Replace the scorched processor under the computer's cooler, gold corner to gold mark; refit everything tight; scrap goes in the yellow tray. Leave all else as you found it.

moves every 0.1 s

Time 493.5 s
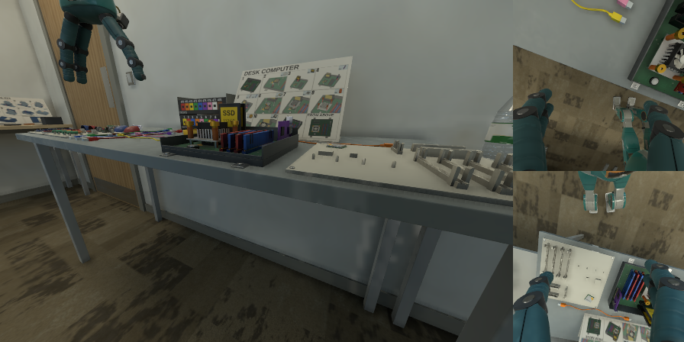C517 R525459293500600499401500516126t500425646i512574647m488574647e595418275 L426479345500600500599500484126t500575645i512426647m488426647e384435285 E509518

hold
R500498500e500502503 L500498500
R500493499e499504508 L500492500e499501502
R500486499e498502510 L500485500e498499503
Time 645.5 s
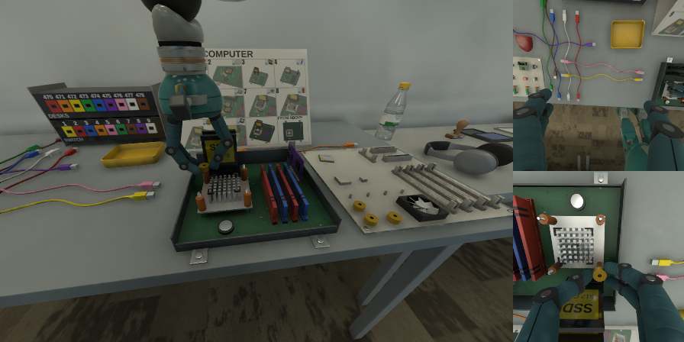C533 R476541318500600501400500492017t500483646i512517646m488517646e546466299 L395480314500600500599500514126t500575645i512426647m488426647e377445245 E492533

R501501499500561501500e500498500
R500500499500556500500t500504500i500497501m500497501
R500499500500535500500t500505500m500496501
R500501499500514500500t500505500i500496500m500496500
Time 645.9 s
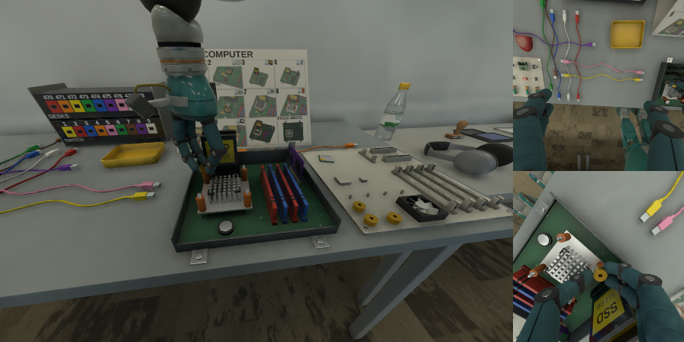C533 R476542318500600500421500562014t500485646i512516647m488516647e546466299 L395480314500600500599500514126t500575645i512426647m488426647e377445245 E492533

Rt500499500i500495500m500499500
R500501500500495500500t500506497i500495498m500494498
R500501501500474500500t500513494i500491496m500489496
R500500501500453500500e500500500
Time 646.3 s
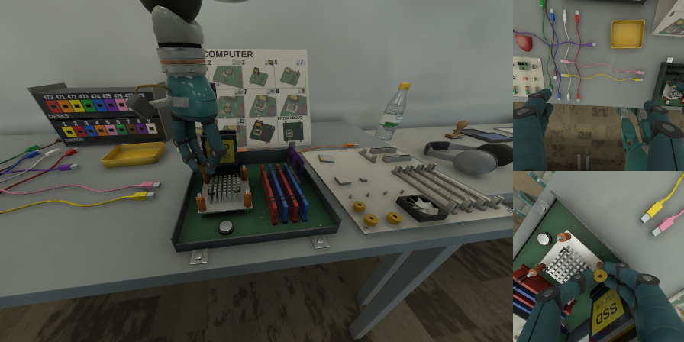C533 R476542318500600500414500551010t500486645i512513646m488514647e546466299 L395480314500600500599500514126t500575645i512426647m488426647e377445245 E492533

R500500501500442500500t500513494
R500499501500439499500t500512495i500494498m500492497
R499499501500439499500t500513494i500493497m500491496e499500500
R499500501500443499500t500510496i500494498m500492497
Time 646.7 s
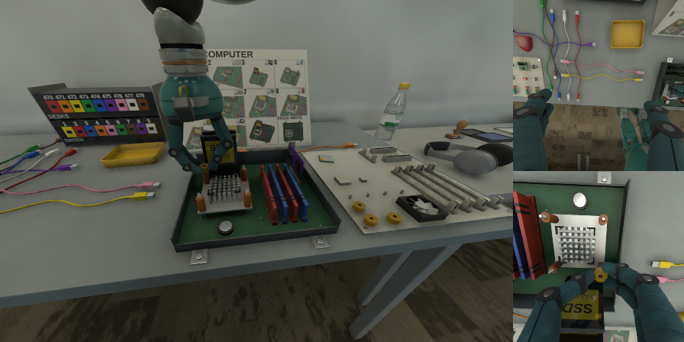C533 R476542318500600500406500467009t500487645i512512646m488513646e546466299 L395481314500600500599500514126t500575645i512426647m488426647e377445245 E492533

R499499500500464500500t500504499i500498499m500497499
R499499500500490500500t500499500i500501500m500501500
R500500499500523500500t500498500i500502500m500502500
R500500499500547500500t500497499i500503500m500504500e499497500
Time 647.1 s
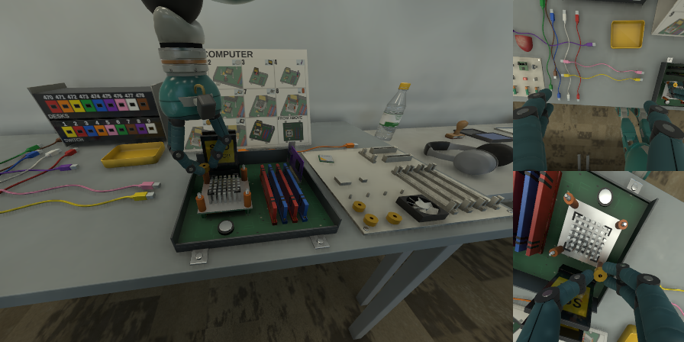C533 R476542318500600501413500451013t500485645i512514646m488515647e546467299 L395480314500600500599500514126t500575645i512426647m488426647e377445245 E492533

R500500499500558501500i500503500
R500500499500561501500i500503500
R501500499500561500500t500499500i500501500e500498500
R500500499500557500500t500502501i500497501m500496500
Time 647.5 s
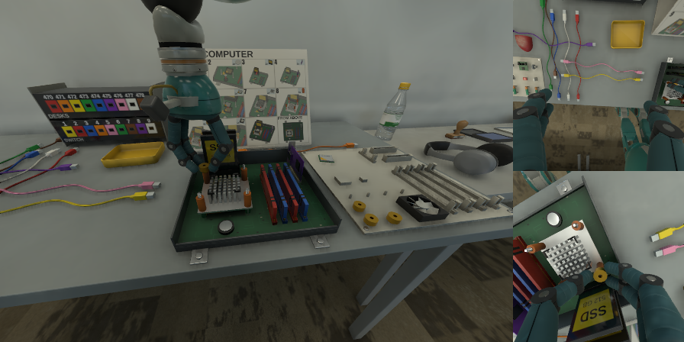C533 R476542318500600500407500536018t500483645i512517646m488518647e546466299 L395480314500600500599500514126t500575645i512426647m488426647e377445245 E492533

R499500499500536500500t500503501m500495500
Ri500496500m500495500
R500500500500502500500t500505500i500495500m500500499
Rt500501500i500495500m500501500
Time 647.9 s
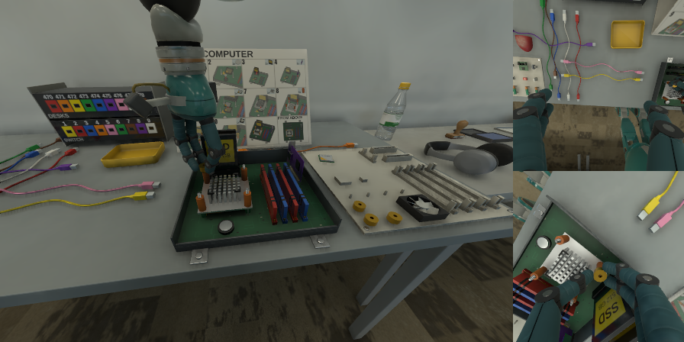C533 R476542318501600500423500563012t500485646i512513647m488515647e546466299 L395480314500600500599500514126t500575645i512426647m488426647e377445245 E492533

Rt500503499i500497499m500496499
Rt500509496i500493497m500490497
Rt500508496i500494497m500491497
Rt500509496i500493497
R501500500500496500500t500510496i500492497m500491497
R501500501500475500500t500511495i500492496
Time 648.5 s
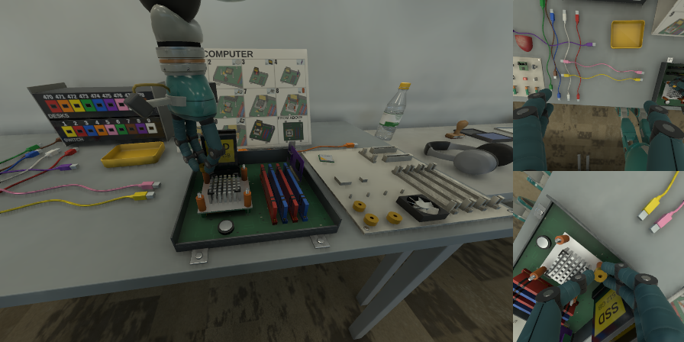C533 R476542318501600500422500563009t500486645i512512647m488513646e546466299 L395480314500600500599500514126t500575645i512426647m488426647e377445245 E492533

R501500501500453500500e501499500
R501500501500442500500
R500500501500440499500t500511495i500491496m500490496
R500500501500440499500t500513494i500490496m500489496e499500500
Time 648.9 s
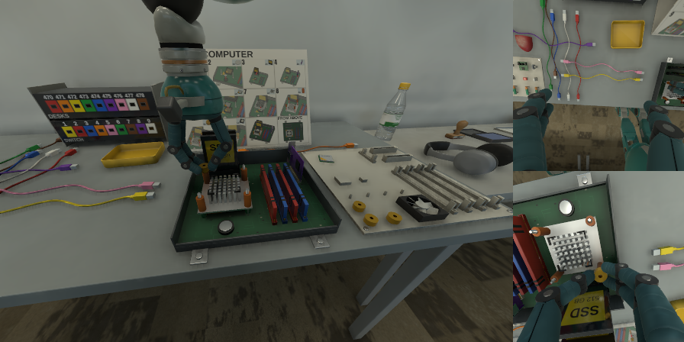C533 R476542318500600500401500489009t500487645i512512646m488513646e547466299 L395480314500600500599500514126t500575645i512426647m488426647e377445245 E492533

R499499501500444499500t500510496i500492497m500491497
R499499501500464500500t500504499i500497499m500497499
R500500500500490500500t500499500i500501500m500501500
R500500500500523500500t500498500i500502500m500503500
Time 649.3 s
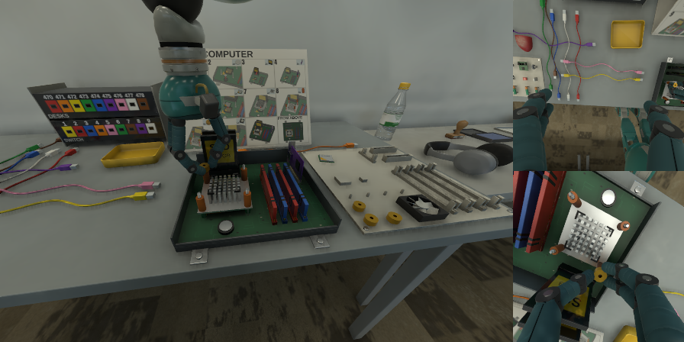C533 R476542318500600501419500441011t500486645i512513646m488514647e547466299 L395480314500600500599500514126t500575645i512426647m488426647e377445245 E492533

R500500499500547500500t500497500i500503500m500503500e499498500
R500500499500558501500t500497500i500504500m500503500
R500500499500560501500e500497500
R500500499500560501500
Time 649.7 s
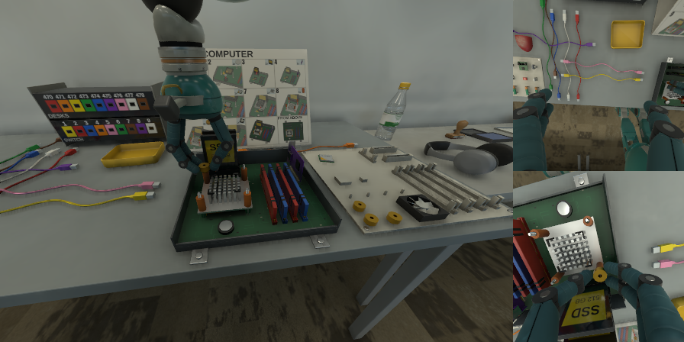C533 R476542318500600500401500514018t500482645i512516646m488517647e546466299 L395480314500600500599500514126t500575645i512426647m488426647e377445245 E492533

R499500499500556500500t500504500i500496500m500495500
R500501499500536500500t500505500
R500500500500514500500t500505500m500495500
Rt500501500i500501500m500499500
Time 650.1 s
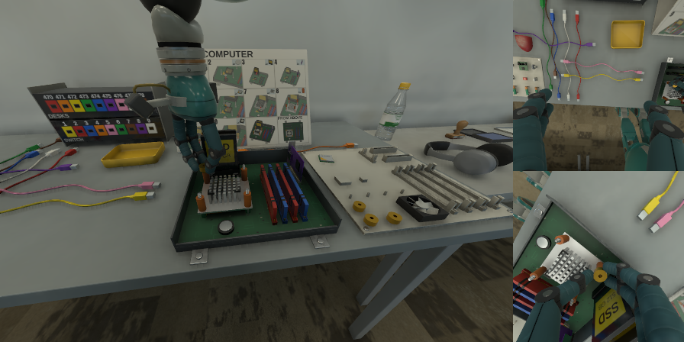C533 R476542318500600500423500564013t500485646i512514647m488515647e546466299 L395480314500600500599500514126t500575645i512426647m488426647e377445245 E492533

R500500500500496500500t500507497i500496498m500494497
R500500500500474500500t500513494i500490496m500489495e500498500
R501500501500452500500t500517492i500487495m500486494
R500499501500442500500
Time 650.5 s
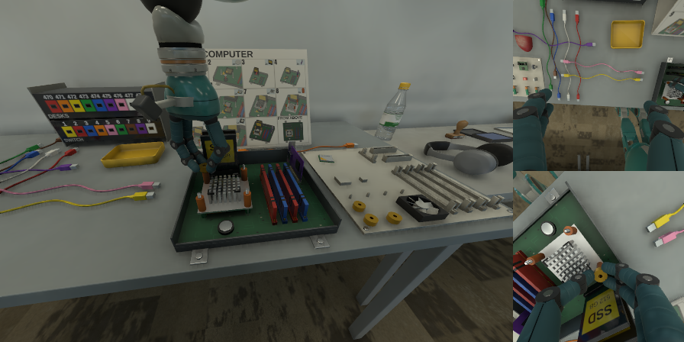C533 R476542318500600500405500532009t500487645i512512645m488513646e546466299 L395480314500600500599500514126t500575645i512426647m488426647e377445245 E492533

R500499501500440499500e499500500
R499499501500439499500
R499499501500443499500t500512495i500492497m500491497
R499499500500465500500t500504498i500497499m500497499
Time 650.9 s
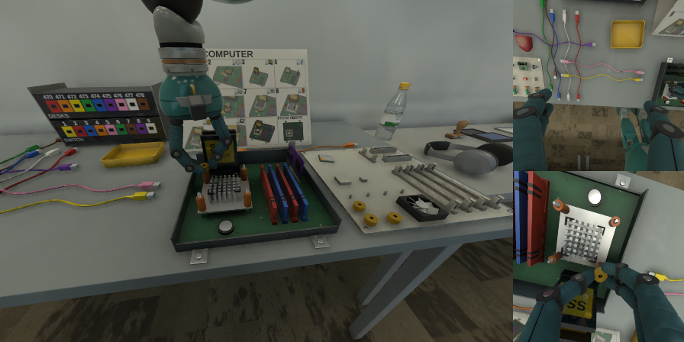C533 R476542318500600500410500457008t500487645i512512645m488513646e546467299 L395480314500600500599500514126t500575645i512426647m488426647e377445245 E492533

R499499500500490500500t500499500i500501500m500501500
R500500499500522500500t500498500i500502500m500502500e499496500
R500500499500547501500t500498500i500503500m500504500
R500500499500559501500t500498500i500503500
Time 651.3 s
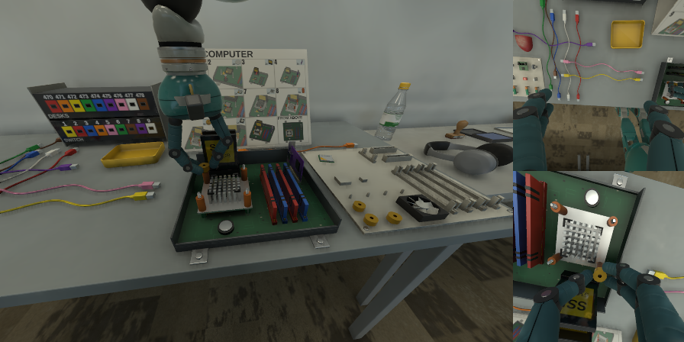C533 R476542318500600500405500470015t500483645i512514646m488516646e546466299 L395480314500600500599500514126t500575645i512426647m488426647e377445245 E492533

R501500499500561500500i500503500e500498500
R500500499500561500500t500498500
R499500499500557501500t500504500i500498501m500496500
R500501499500536501500t500505500
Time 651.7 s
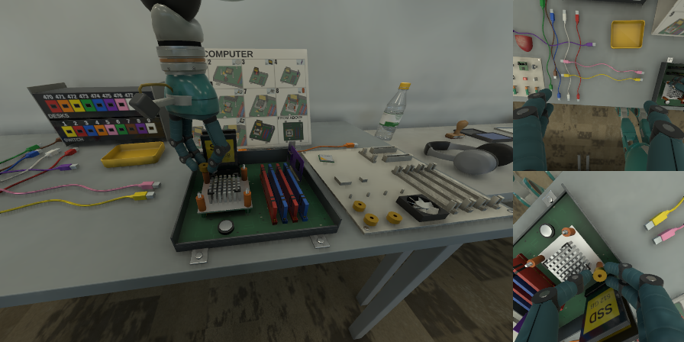C533 R476542318500600500416500554017t500483645i512516646m488517646e546466299 L395480314500600500599500514126t500575645i512426647m488426647e377445245 E492533

Rt500505500i500496501m500495500e499497500
R500500500500502500500t500499500i500495500m500501500
R500500500500496500500t500501500i500499500m500499500
R500500500500475499500t500508497i500495498m500495498
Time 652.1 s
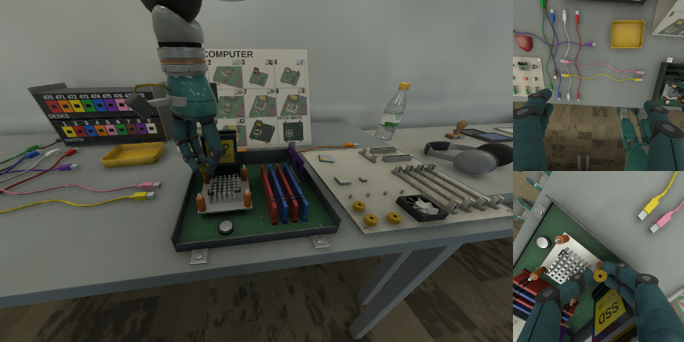C533 R476542318500600500421500562013t500485646i512513647m488515647e546465299 L395480314500600500599500514126t500575645i512426647m488426647e377445245 E492533

R501500501500453499500t500515494i500491496m500489496
R500500501500442500500t500518491i500487494m500486494e501501500
R500499501500440500500t500517492m500487495
R499499501500439499500
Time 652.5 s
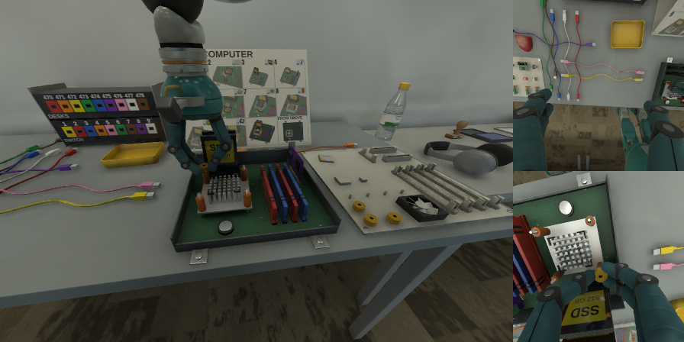C533 R476542318500600500401500489008t500487645i512512646m488513646e547466299 L395480314500600500599500514126t500575645i512426647m488426647e377445245 E492533

R499499501500443499500t500512495i500491497m500491497
R499499500500464500500t500504498i500497499m500497499e499498500
R499499500500491500500t500499500i500501500m500501500
R500499499500522500500t500498500i500502500m500502500
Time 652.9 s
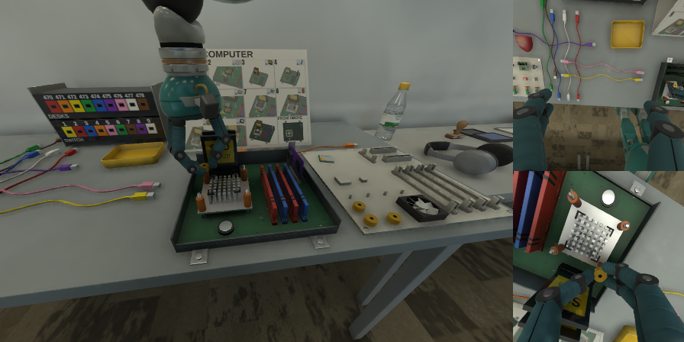C533 R476542318500600500420500440010t500486645i512513646m488514646e546466299 L395480314500600500599500514126t500575645i512426647m488426647e377445245 E492533

R500500499500547500500t500498500i500503500m500503500
R500500499500559500500t500498500i500504500m500504500e500498501
R500500499500561501500m500503500
R500500499500560501500t500498499m500501500
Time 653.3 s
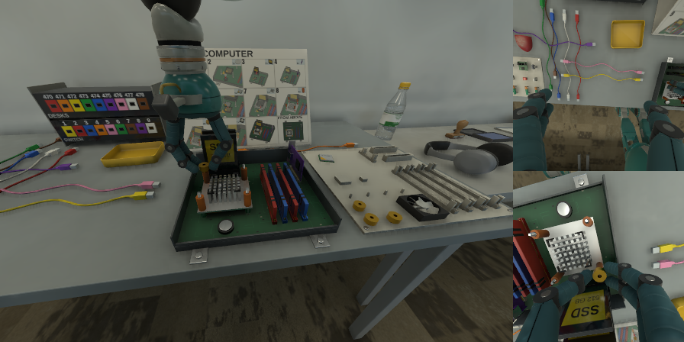C533 R476541318500600500401500515017t500483646i512517646m488518646e546466299 L395480315500600500599500514126t500575645i512426647m488426647e377445245 E492533

R500500499500556500500t500505500i500496500m500496500e499497499
R500501499500536500500t500505500
R500500500i500495500m500495500
R500500500500502500500t500501500i500499500m500499500
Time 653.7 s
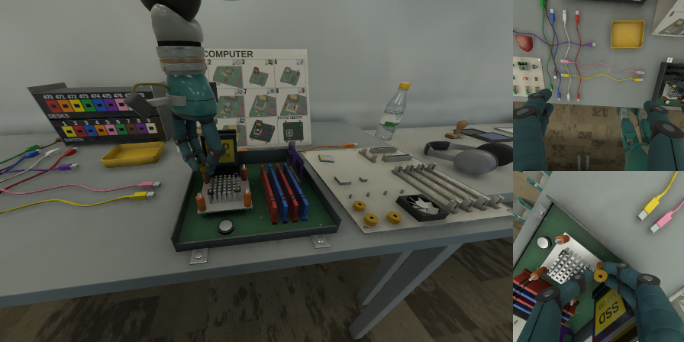C533 R476541318500600500423500564013t500485646i512514647m488516647e546465299 L395480314500600500599500514126t500575645i512426647m488426647e377445245 E492533

R500500500500496500500t500507497i500495498m500495498
R500500501500475500500t500514494i500491496m500490496
R501500501500453500500t500518492i500488495m500487495
R500500502500442500500m500488495e500500500
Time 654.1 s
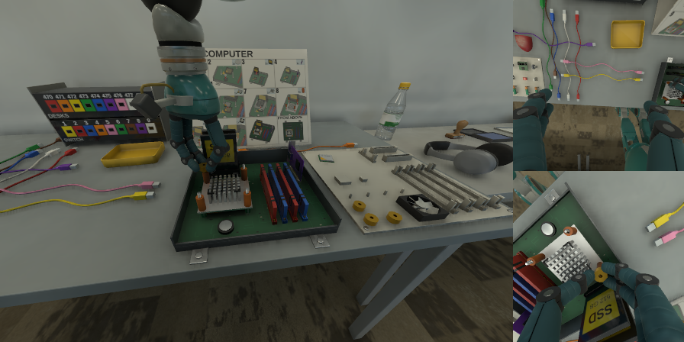C533 R476542318500600500406500533009t500487645i512512646m488514646e547466299 L395480314500600500599500514126t500575645i512426647m488426647e377445245 E492533

R500500502500439499500t500514494i500491497m500490496
R499500501500439499500t500515493i500490496m500488496
R499500501500443500500t500512495i500492497m500491497
R499500500500464500500t500504498i500497499m500497499
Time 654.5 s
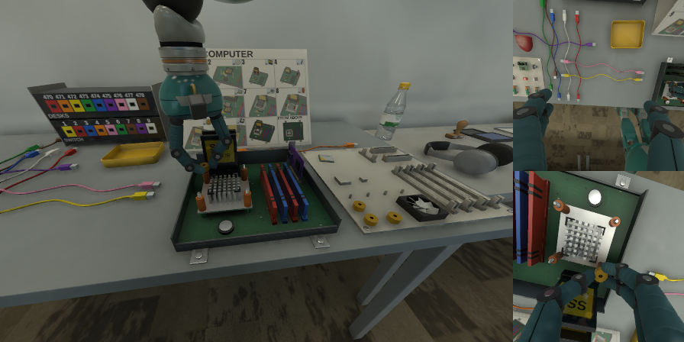C533 R476542318500600500414500449008t500487645i512512646m488513646e547467299 L395480314500600500599500514126t500575645i512426647m488426647e377445245 E492533

R499500500500491500500t500499500i500501500m500501500e498497500
R499500499500522500500t500498500i500502500m500502500
R500500499500547500500t500498500i500504500m500504500
R500500499500559500500t500498500i500504500m500504500e500498500
